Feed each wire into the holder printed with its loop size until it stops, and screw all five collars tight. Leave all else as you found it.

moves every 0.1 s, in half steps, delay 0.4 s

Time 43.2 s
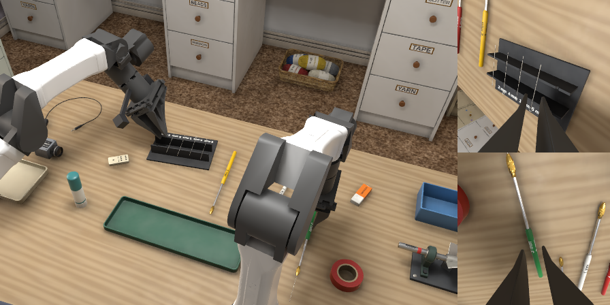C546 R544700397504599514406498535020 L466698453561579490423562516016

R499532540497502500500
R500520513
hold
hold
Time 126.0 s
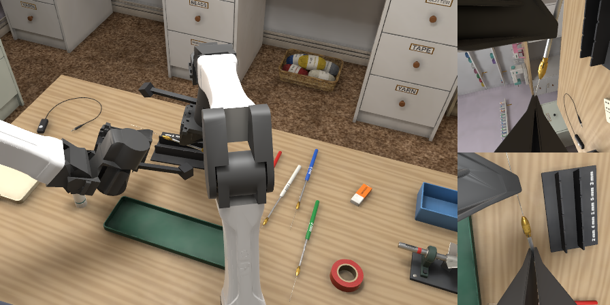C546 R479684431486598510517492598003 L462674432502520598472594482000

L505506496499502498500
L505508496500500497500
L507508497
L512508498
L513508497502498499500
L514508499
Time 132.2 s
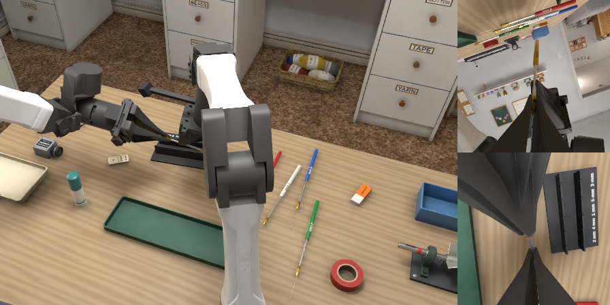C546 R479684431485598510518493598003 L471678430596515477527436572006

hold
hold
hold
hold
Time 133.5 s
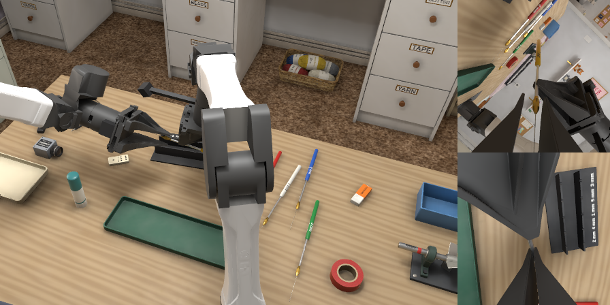C546 R479684431485598510518493598003 L471678430594522472532415542022

L500488500345448513500
L501488502335444513500
L501492502328442514500
L501494502324440515500
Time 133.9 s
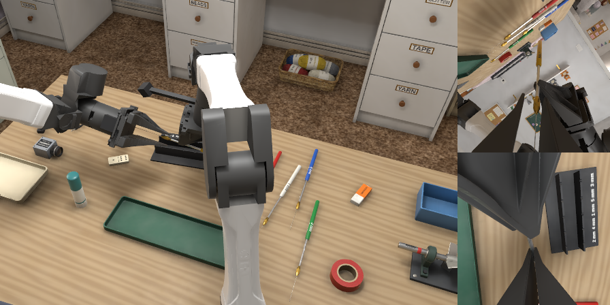C546 R479684431485598510518493598003 L471678430596518476529435570022

L503498503321438514500
L503498503319436516500
L502498506319436516500
L501500504319436516500
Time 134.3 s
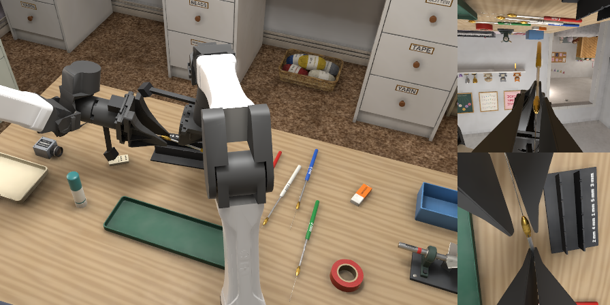C546 R479684431485598510518493598003 L470678430599512490510501599022

L499506506321438517500
L499508506329442518500
L501506507348448516500
L501506507372456514500
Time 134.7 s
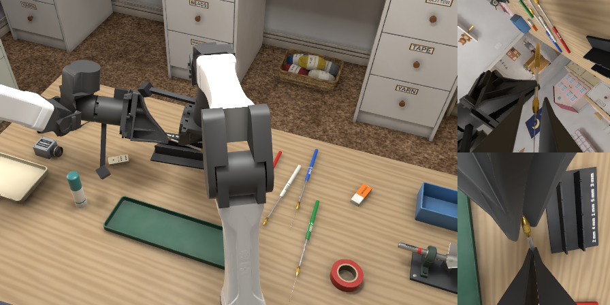C546 R479684431485598510518493598003 L470677430598517505484571569022

L501508507402466513500
L499508506432476509478
L498510504457484507500
hold
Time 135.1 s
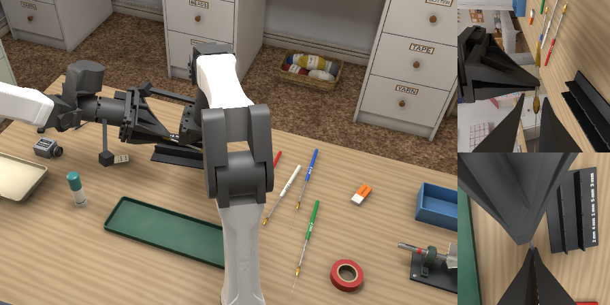C546 R479684431485598510518493598003 L471676430595529512470596500022

hold
L501500504510502500500
L501496504552514497500
L502494506595528493500
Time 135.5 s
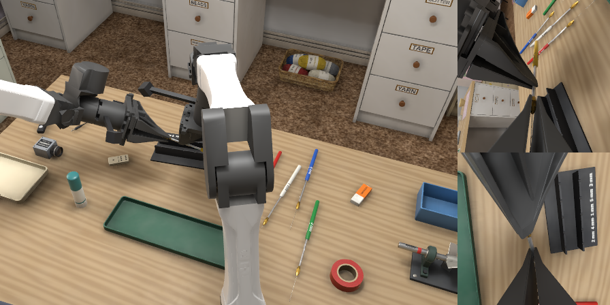C546 R479684432485598510518492598003 L471677431592537511469589466006

L501494504632540488500
L501494504655548485500
L501494504667552483500
L501494504674554482500
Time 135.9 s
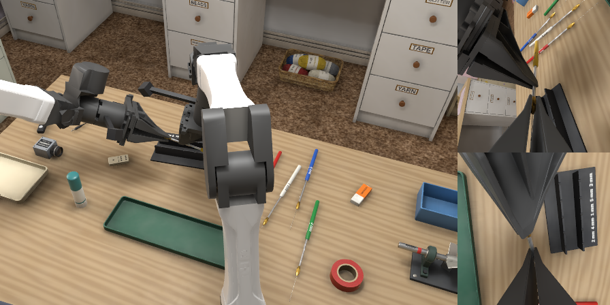C546 R479684432485598510518492598003 L471677431593536511469590470006

L501496504677556483500
L500498503678556481500
L500500503678558481500
L498502501677558483500
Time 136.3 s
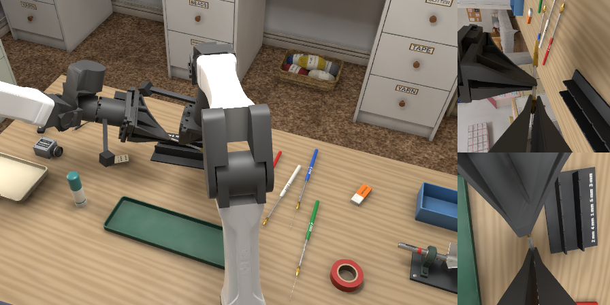C546 R479684432485598510518492598003 L471677430597524510474590534006

L498506501675558484500
L497508500671556485500
L496510498666554486500
L496510495655550487500
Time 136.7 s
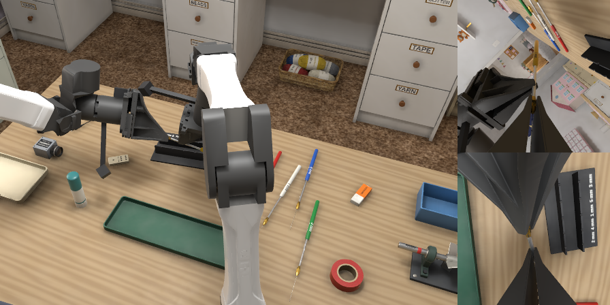C546 R478684432485598510518492598003 L471678430599513499496541591006

L497510497640546489500
L497506497619540491500
L499504498595532493500
L499502498569524496500
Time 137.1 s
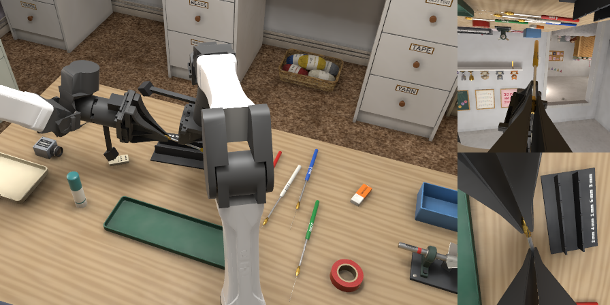C546 R478684432485598510518492598003 L471678430598512483520465592006

hold
hold
L499500496
hold
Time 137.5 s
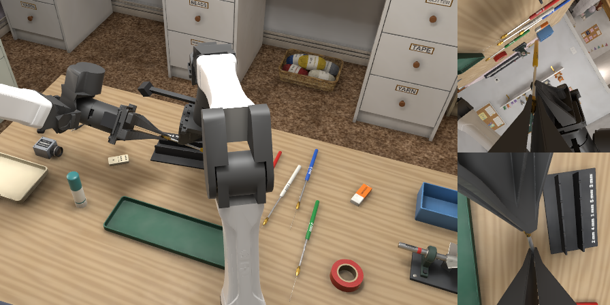C546 R478684432485598510518492598003 L471678431595519475530423556006

L499500496504502499522
L499500496503502500500
hold
hold
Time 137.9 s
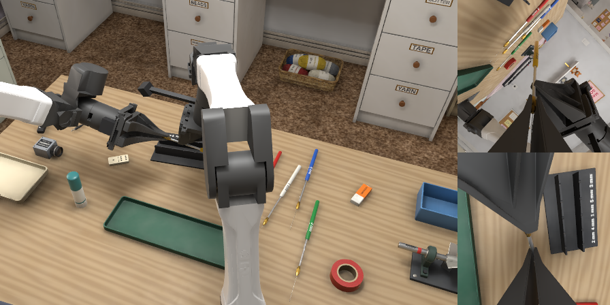C546 R478684432485598510518492598003 L471678431594522474532416543006

R504502499500500500500 L492500494500504500500
R511504501502496499500 L481504487498506504500
R524510501503494500500 L455506485489506509500
R545514502 L417508487474500519500
